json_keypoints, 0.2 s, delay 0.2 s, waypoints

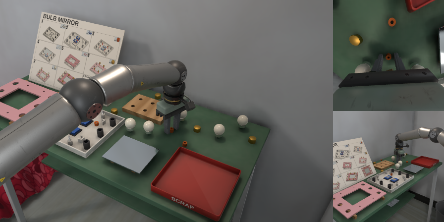R 742 -157 15, 0 0 -100, -94 34 0, 32. Base. Camera -29 -535 702, 72 37 -58, 48 -88 3
{"arm": {"points": [743.0, -157.6, 135.5, 766.8, -166.4, 15.4, 718.1, -148.6, 15.6]}, "base": [0.0, 0.0, 0.000]}

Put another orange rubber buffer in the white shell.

{"arm": {"points": [742.8, -157.3, 134.6, 755.1, -161.6, 14.5, 729.7, -152.8, 14.6]}, "base": [0.9, 0.0, 0.000]}
